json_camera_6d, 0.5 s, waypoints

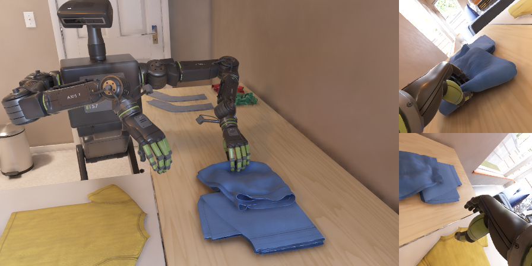R -125 78 939, 2 91 40, 80 22 -55, 72, tips 15 6 125, 21 91 125, 4 93 125, -13 94 122, -28 95 107. L 117 118 1203, 8 99 10, -19 -8 98, 23, tips 15 -28 124, 22 -64 127, 3 -67 128, -14 -67 124, -31 -70 112. Base. Camera 1423, -2 -91 -41
{"right": {"position": [-0.125, 0.078, 0.939], "rotation": [0.593, -0.338, 0.730, 0.805, 0.221, -0.551], "gripper": 0.072, "thumb": [0.015, 0.006, 0.125], "index": [0.021, 0.091, 0.125], "middle": [0.004, 0.093, 0.125], "ring": [-0.013, 0.094, 0.122], "little": [-0.028, 0.095, 0.107]}, "left": {"position": [0.117, 0.118, 1.203], "rotation": [-0.979, 0.102, -0.177, -0.185, -0.085, 0.979], "gripper": 0.023, "thumb": [0.015, -0.028, 0.124], "index": [0.022, -0.064, 0.127], "middle": [0.003, -0.067, 0.128], "ring": [-0.014, -0.067, 0.124], "little": [-0.031, -0.070, 0.112]}, "base": [0.000, 0.000, 0.000]}

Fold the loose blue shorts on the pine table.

{"right": {"position": [-0.119, 0.072, 0.952], "rotation": [0.626, -0.331, 0.706, 0.779, 0.228, -0.583], "gripper": 0.052, "thumb": [0.015, 0.015, 0.124], "index": [0.021, 0.082, 0.125], "middle": [0.004, 0.084, 0.125], "ring": [-0.013, 0.086, 0.122], "little": [-0.028, 0.087, 0.109]}, "left": {"position": [0.116, 0.112, 1.204], "rotation": [-0.979, 0.098, -0.178, -0.188, -0.104, 0.977], "gripper": 0.061, "thumb": [0.015, -0.008, 0.125], "index": [0.021, -0.085, 0.125], "middle": [0.004, -0.085, 0.125], "ring": [-0.012, -0.085, 0.122], "little": [-0.027, -0.087, 0.109]}, "base": [0.000, 0.000, 0.000]}
